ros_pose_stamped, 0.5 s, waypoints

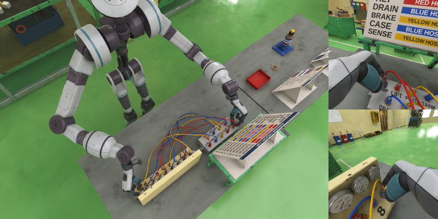R 717 -420 88, 53 25 -81, 38 -92 -4, 1, tips 20 44 153, 24 74 155, 9 56 78. L 760 343 96, 28 -53 -80, -86 -50 3, 1, tips 21 -43 153, 24 -73 155, 9 -56 78. Base. Camera 1021 -468 1580, -38 30 -88, 62 78 0
right_pose: {position: {x: 0.7173, y: -0.4202, z: 0.0877}, orientation: {x: -0.935, y: -0.179, z: -0.295, w: 0.076}}
right_gripper: {position: 0.0006}
right_thumb: {thumb_x: 0.0198, thumb_y: 0.0439, thumb_z: 0.1528}
right_index: {index_x: 0.0238, index_y: 0.0739, index_z: 0.1551}
right_middle: {middle_x: 0.0088, middle_y: 0.0558, middle_z: 0.0782}
left_pose: {position: {x: 0.7604, y: 0.3425, z: 0.0959}, orientation: {x: 0.824, y: -0.470, z: 0.267, w: 0.170}}
left_gripper: {position: 0.0010}
left_thumb: {thumb_x: 0.0209, thumb_y: -0.0434, thumb_z: 0.1527}
left_index: {index_x: 0.0240, index_y: -0.0734, index_z: 0.1552}
left_middle: {middle_x: 0.0089, middle_y: -0.0562, middle_z: 0.0781}
base: {forward: 0.0000, left: 0.0000, turn_left: 0.000}

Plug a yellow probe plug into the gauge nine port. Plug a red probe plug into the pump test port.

right_pose: {position: {x: 0.7175, y: -0.4204, z: 0.0822}, orientation: {x: -0.935, y: -0.179, z: -0.295, w: 0.076}}
right_gripper: {position: 0.0000}
right_thumb: {thumb_x: 0.0220, thumb_y: 0.0553, thumb_z: 0.1495}
right_index: {index_x: 0.0252, index_y: 0.0636, index_z: 0.1519}
right_middle: {middle_x: 0.0088, middle_y: 0.0560, middle_z: 0.0790}
left_pose: {position: {x: 0.7606, y: 0.3428, z: 0.0890}, orientation: {x: 0.824, y: -0.470, z: 0.267, w: 0.170}}
left_gripper: {position: 0.0000}
left_thumb: {thumb_x: 0.0219, thumb_y: -0.0564, thumb_z: 0.1497}
left_index: {index_x: 0.0259, index_y: -0.0615, index_z: 0.1514}
left_middle: {middle_x: 0.0089, middle_y: -0.0555, middle_z: 0.0779}
